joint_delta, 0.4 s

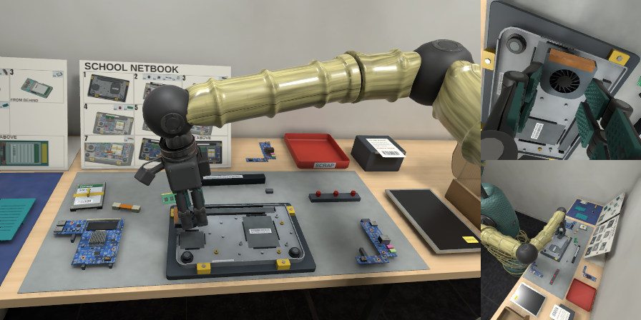R joints 103 21 79 107 -84 -91 4, 650 54 89, 4 -19 -98, 98 -16 8, 49. Torso joints 543. Camera 135 186 540, 78 -35 -52, -36 -93 8

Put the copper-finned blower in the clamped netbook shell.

R488472469477537463536491 T501
